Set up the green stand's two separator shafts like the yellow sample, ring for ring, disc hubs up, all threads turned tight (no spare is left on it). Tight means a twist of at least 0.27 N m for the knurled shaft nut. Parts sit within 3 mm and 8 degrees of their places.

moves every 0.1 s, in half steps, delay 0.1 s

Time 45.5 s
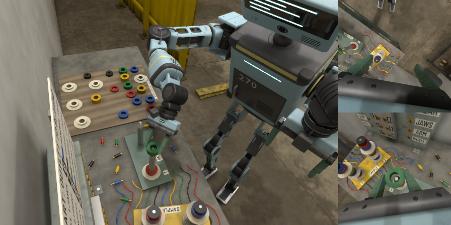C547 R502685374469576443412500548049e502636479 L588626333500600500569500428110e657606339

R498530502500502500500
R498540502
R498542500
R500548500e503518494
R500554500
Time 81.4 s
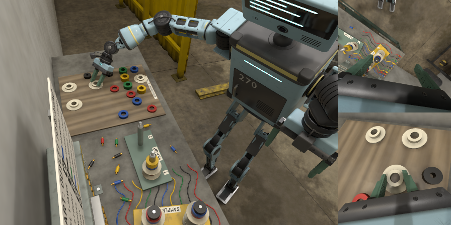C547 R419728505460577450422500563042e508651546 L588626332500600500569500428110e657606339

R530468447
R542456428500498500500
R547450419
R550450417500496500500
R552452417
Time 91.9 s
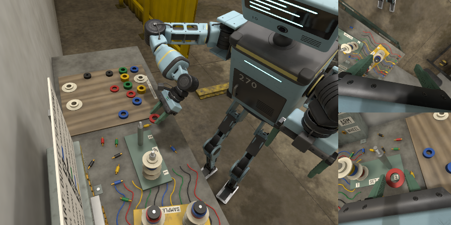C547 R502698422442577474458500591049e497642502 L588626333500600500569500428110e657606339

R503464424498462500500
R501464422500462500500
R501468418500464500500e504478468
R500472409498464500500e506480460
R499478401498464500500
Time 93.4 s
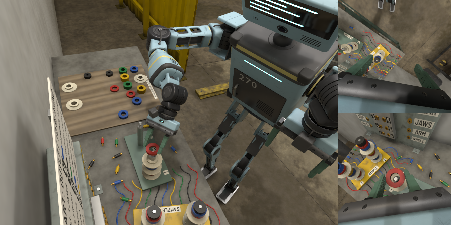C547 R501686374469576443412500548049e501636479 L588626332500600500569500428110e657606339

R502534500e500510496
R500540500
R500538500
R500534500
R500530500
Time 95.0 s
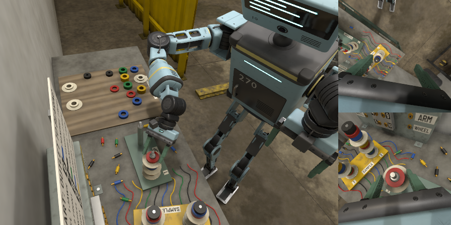C547 R502700375469577444412500548062e502643479 L588626332500600500569500428110e657606339

R519480581500510500500e483484560
R513484600500520500500e484486571
R504494611500528500500e488494573
R496504610500534498500
R488510607500536498500
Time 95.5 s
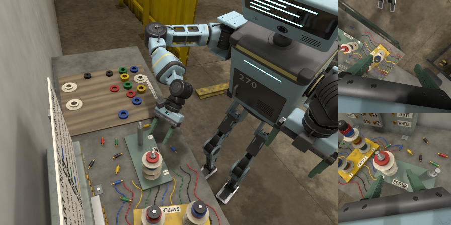C547 R506695397461576448420500560062e498640495 L588626333500600500569500428110e657606339

R480514602502538500500
R477518596502540500500e500506552
R474520592500540500500e503506549
R472522589502538500500e505512547
R470526587502538498500e505512547
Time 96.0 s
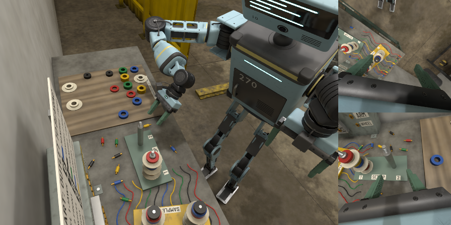C547 R501699425446576465446500584062e498643512 L588626333500600500569500428110e657606339

R466522583500538500500e507508545
R464526585500538500500e509508549
R462526586500540500500
R460530588502540500500
R455532592502538500500
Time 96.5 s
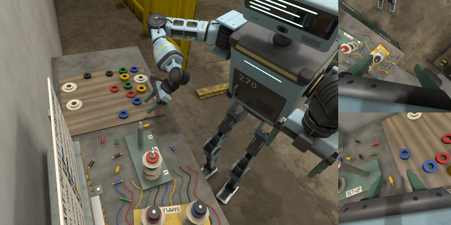C547 R492706449437577487480500598062e500646525 L588626333500600500569500428110e657606339

R453534593500534500500
R451534595500532500500
R459530582500524500500
R469522557500516500500
R482512532500508500500
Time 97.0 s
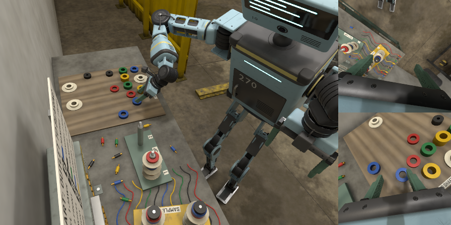C547 R480715473436577507511500599062e506648542 L588626333500600500569500428110e657606339

R492504513
Re498490496
hold
hold
hold
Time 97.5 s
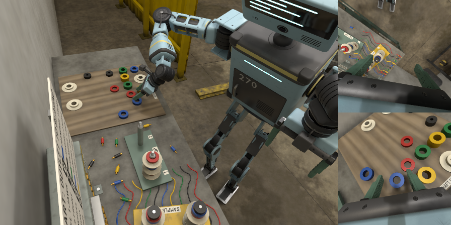C547 R477716478437577509515500599062e507646544 L588626333500600500569500428110e657606339

hold
R502518498500502500500
R502538498
R502544498
R502542498
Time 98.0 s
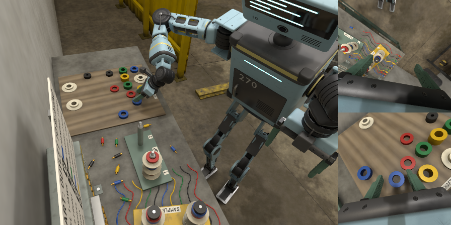C547 R478721478437577510515500599062e506648542 L588626333500600500569500428110e657606339

R500532498
R500520500
hold
R500502500
hold
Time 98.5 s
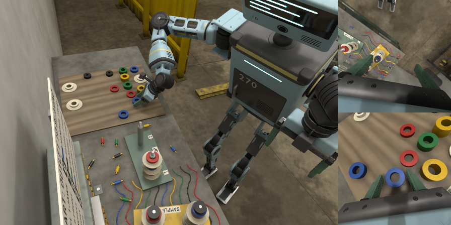C547 R478728477437577510515500599062e505651540 L588626332500600500569500428110e657606339

hold
R500500500500500500460
R500500500500500500460
R500500500500500500460
R500500500500500500490
R500500500500500500490
R500500500500500500490
R505494494
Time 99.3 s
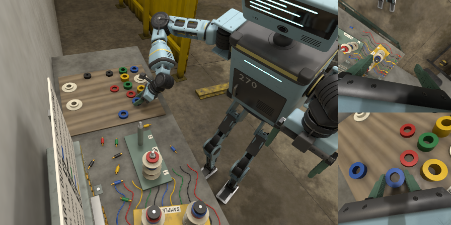C547 R478728477437577510515500599048e505651540 L588626333500600500569500428110e657606339

R510486481
R519472460500496500500
R529456439500492500500
R537446426500486500500
R537442420500478500500
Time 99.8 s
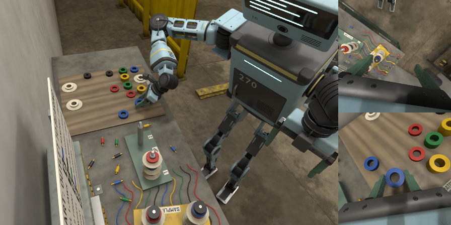C547 R483720467436577507511500599048e503650534 L588626333500600500569500428110e657606339

R536444417500472500500e484484450
R536444417500468500500e486478450
R534446417500464500500e489480454
R529448419500464502500e491480457
R527452421500464502500e493480459
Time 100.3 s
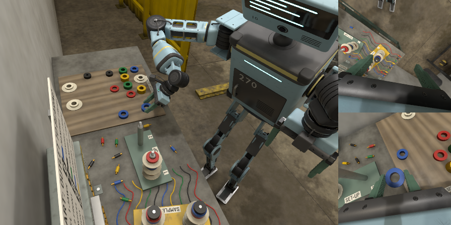C547 R492705444437577488481500598048e499646521 L588626332500600500569500428110e657606339

R525454422500464500500e494480463
R523458424500464500500e496480463
R521460422500466500500e496480463
R519460420498466500500e498480462
R517464417498464500500e500480462
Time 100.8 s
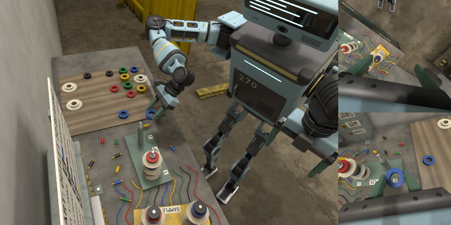C547 R498693422444577468450499587048e497641510 L588626333500600500569500428110e657606339

R516468413500464500500
R514470409500464500500
R511476405500464500500
R508480398498466500500
R504486398498470500500e511492435
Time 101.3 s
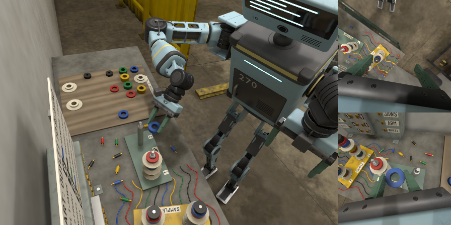C547 R502685397458577451424499565048e498637497 L588626333500600500569500428110e657606339

R501496400498474500500e514494433
R498502413498480500500
R497508439500486500500
R496504467
R499502490
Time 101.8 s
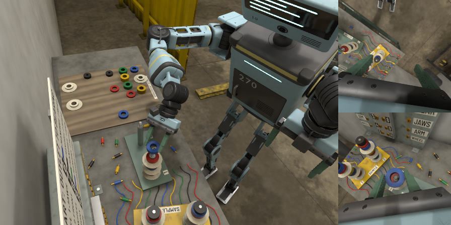C547 R502685374469577444412500548048e501636480 L588626332500600500569500428110e657606339

R500500500
hold
hold
R500514502500498500500
R500528502
R498540502
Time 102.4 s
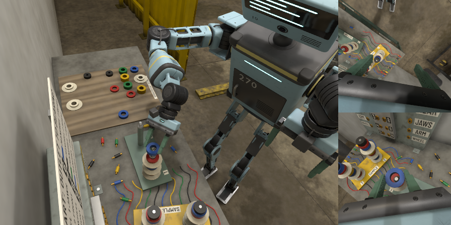C547 R502686374469577444412500548048e501637479 L588626332500600500569500428110e657606339

R498542500
R500536500
R502528500
R500516502
hold
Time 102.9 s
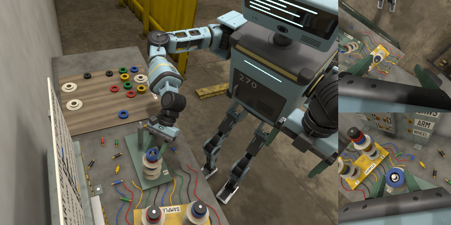C547 R502696374469577443412500548048e501643479 L588626332500600500569500428110e657606339

hold
R500502500500500500514
hold
hold
hold
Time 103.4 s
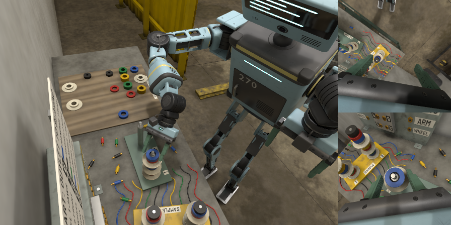C547 R502697374469576443412500548062e501643479 L588626333500600500569500428110e657606339

R501492506
R508480519e494482515
R505466541502498500500
R498456568504496498500
R488454589506492499500
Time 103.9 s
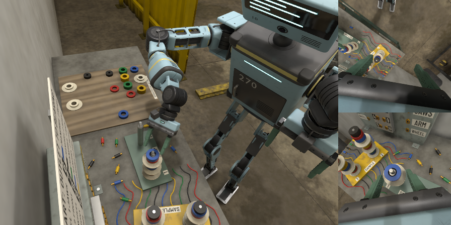C547 R503691381470577444412500547062e500640483 L588626332500600500569500428110e657606339

R477464598508490497500
R467476599509486495500e494478602
R462486600511484495500
R458494600511484495500
R456504602513484495500
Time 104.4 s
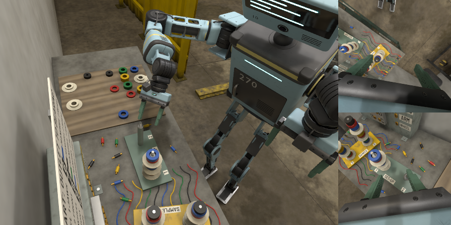C547 R495684408479582447407499536062e498634510 L588626333500600500569500428110e657605339

R455504600513482495500
R455510600515480496500
R453516599516480498500
R453518597516480498500
R453522597516478498500
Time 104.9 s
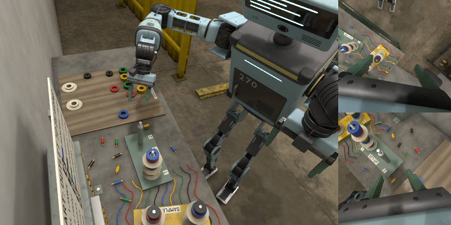C547 R483686436491589455402499519062e502637534 L588626333500600500569500428110e657606339

R453524597516478498500
R453526595516478500491
R451528595516478500500
R451530595516478502500
R451530595516478502500
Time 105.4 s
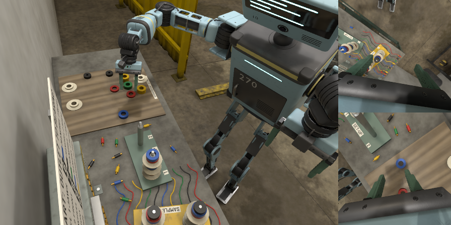C547 R470693462500595468400500498053e507639545 L588626333500600500569500428110e657606339

R451532597518478502500
R451532595518478504500
R451534595516480504500e507498513
R451534595514480504500
R449534593514480504500
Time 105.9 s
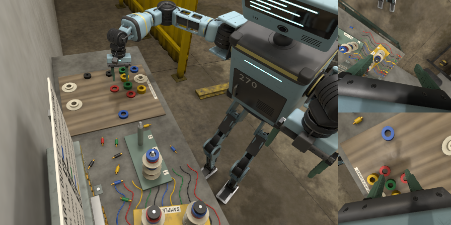C547 R456702489503598483403499478053e510640550 L588626332500600500569500428110e657606339

R449536593514482504500
R449536593513484506500
R449534593511484505500
R451534591511486505500
R452534589509488505500
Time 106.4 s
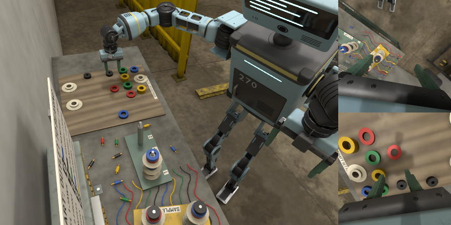C547 R443712515502600495408500462053e510642550 L588626333500600500569500428110e657606339

R457530576507490505500
R468522555506492503500
R482512530
R493504511
hold
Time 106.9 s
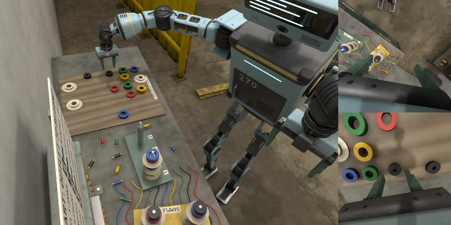C547 R434718531500600500410500456053e508645545 L588626332500600500569500428110e657606339

hold
hold
hold
R500518500
R502536500e497504492
R500544500
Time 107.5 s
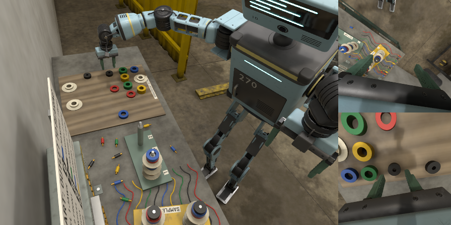C547 R434719531500600500410500456053e507645545 L588626333500600500569500428110e657606339

R498540500
R500532500
R502520500
hold
hold
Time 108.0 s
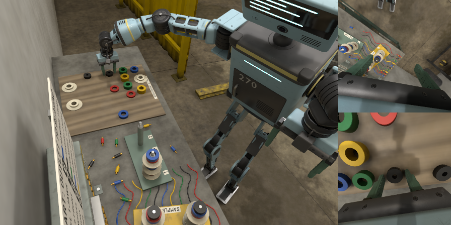C547 R434729531500600500410500456053e506648542 L588626332500600500569500428110e657606339

hold
hold
R500500500500500500460
R500500500500500500460
R500500500500500500460
R500500500500500500490
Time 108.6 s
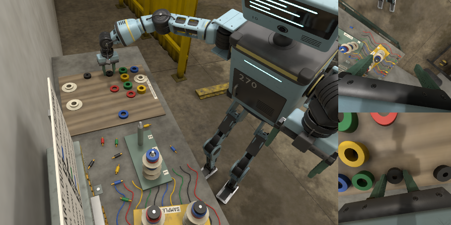C547 R434729531500600500410500456042e506648542 L588626333500600500569500428110e657606339

R500500500500500500490
R500500500500500500490
R503496492
R509492477
R516482451500498500500
R522470428500494500500
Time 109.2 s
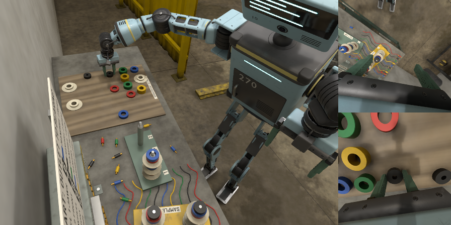C547 R436728527500600500410500455041e506647542 L588626333500600500569500428110e657606339

R528460411500492500500
R531460405500490500500
R531462405500486500500
R531462405500484498500
R531460405500484498500e489484475
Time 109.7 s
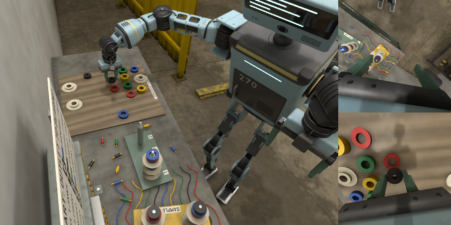C547 R443718502499600500415500447041e506643543 L588626333500600500569500428110e657606339

R531462405500482500500e487482470
R531462405498482500500
R533462407500482498500
R533462407500480500500
R531462405500478500500
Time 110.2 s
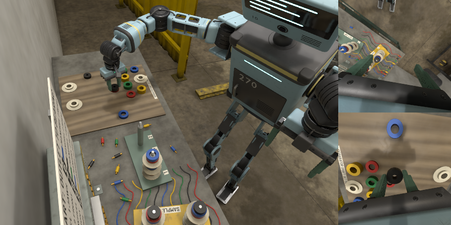C547 R452707476500600500426500433041e502640534 L588626333500600500569500428110e657606339

R531462405500478500500
R533464403498478500500e487480440
R533466405498478500500
R533466405500478500500
R535468405500478500500
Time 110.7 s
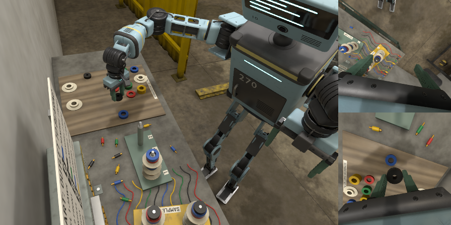C547 R460698450500600500442500419041e498636518 L588626333500600500569500428110e657606339

R535468403500478500500
R537470404500478500500
R541474404500480500500
R541476404500480500500
R543478406500480500500
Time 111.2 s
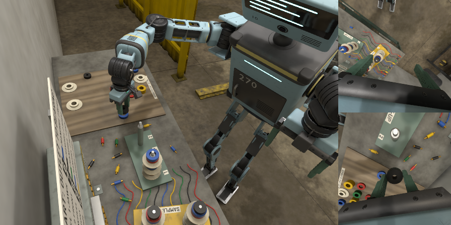C547 R470690423500600500460500409041e498633497 L588626333500600500569500428110e657606339

R545482406498480500500e520486414
R547486407498482500500
R551488407500484500500
R553490407500484500500
R555496410500486500500
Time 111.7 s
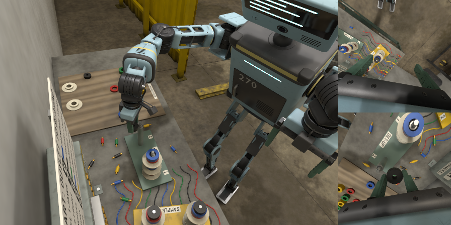C547 R483685397500600500476500403041e505630473 L588626333500600500569500428110e657606339

R554500414500488502500
R547502427498490502500
R534502448498492500500
R520502470
hold
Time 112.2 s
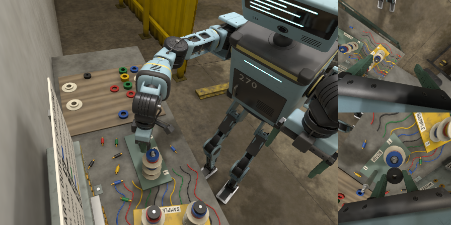C547 R495686377500600500486500401041e517632452 L588626332500600500569500428110e657606339

R500500498
hold
hold
hold
R514500498
R529502495502500500500
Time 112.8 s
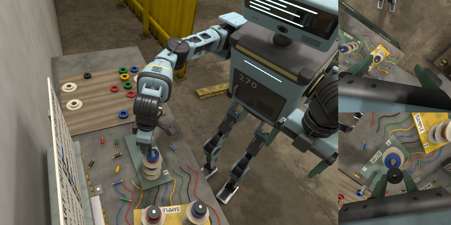C547 R496686376500600500486500401041e519632450 L588626332500600500569500428110e657606339

R531502495
R527504497
R514508498
R504510498
R500512500
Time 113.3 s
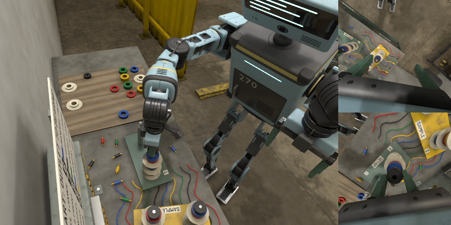C547 R502688375500600500486500401041e519632450 L588626333500600500569500428110e657606339

R500512500
R500514500
R500512500
R500510500
R500508500
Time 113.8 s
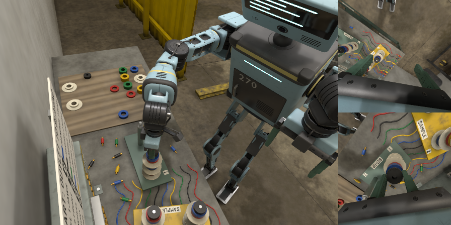C547 R502691375500600500486500401041e518634450 L588626332500600500569500428110e657606339

hold
hold
R500502500500544498500
R500502500500590498500
R500502500500604500500
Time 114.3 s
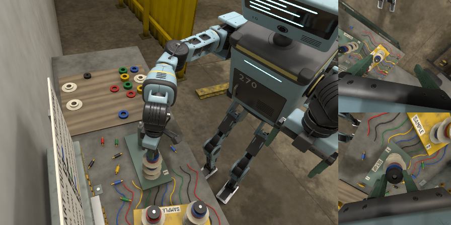C547 R502692375500600500464500407041e518635450 L588626333500600500569500428110e657606339

R500502500502604498500
R500502500502604498500
R500502500500604498500
R500502500500604498500e500492502
R502502500500606498500
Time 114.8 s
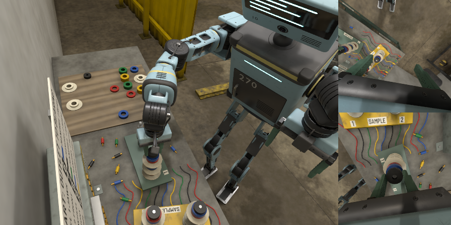C547 R502692375500600500402500480041e518634450 L588626333500600500569500428110e657606339

R502502500500606498500
R502502500500604498500
R502502500500604498500
R502502500500604496500
R502502500500604496500
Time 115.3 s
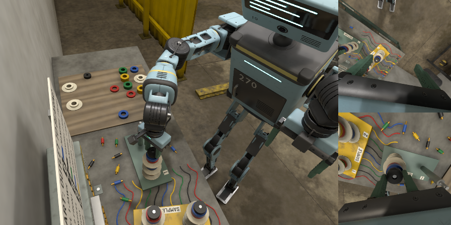C547 R502692375499600500430499571041e518632450 L588626332500600500569500428110e657606339

R502500500498604498500
R502500500498604498500
R502500500498604498500
R502500500498606498500
R502500500500606500500e502490500
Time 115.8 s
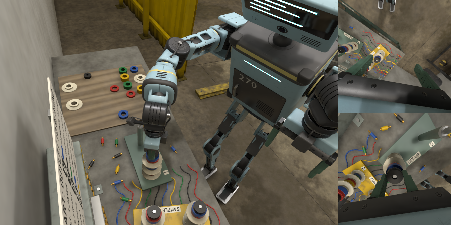C547 R502692375500600500522500598041e519632450 L588626332500600500569500428110e657606339

R502500500500604500500
R502500500500604500500
R502500500500604500500
R502500498500596498500
R500500498500560498500
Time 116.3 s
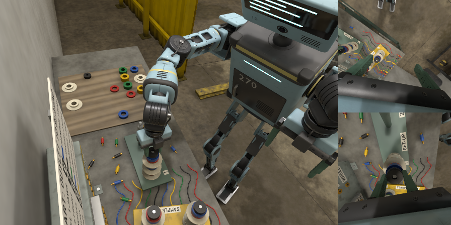C547 R502692375499600500593500536041e519630450 L588626332500600500569500428110e657606339

R500500500498522500500
hold
hold
R500500498500500500510
R500500498500500500509
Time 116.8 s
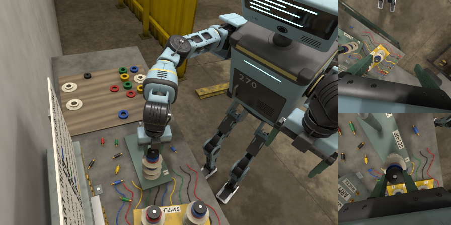C547 R502692375499600500598501518042e519629450 L588626333500600500569500428110e657606339

hold
hold
R500500502500492500500
R500500502500454500500
R500500500500414500500
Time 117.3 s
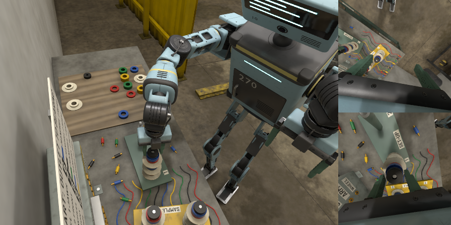C547 R502692375499600500597501525050e519630450 L588626333500600500569500428110e657606339

R500500500500398500500
R500500500500394500500
R500500500500394502500
R500502498500394502500
R500502500500394500500
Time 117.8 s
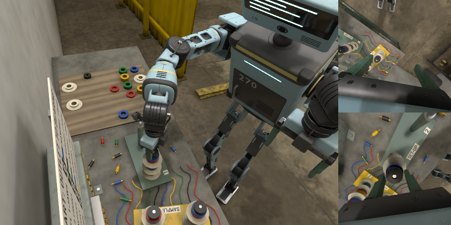C547 R502692375500600500534501594050e518631450 L588626333500600500569500428110e657606339

R502500500500394500500
R500498500498392502500
R500500500500392502500
R500500500500394500500e502500498
R500500500500394500500
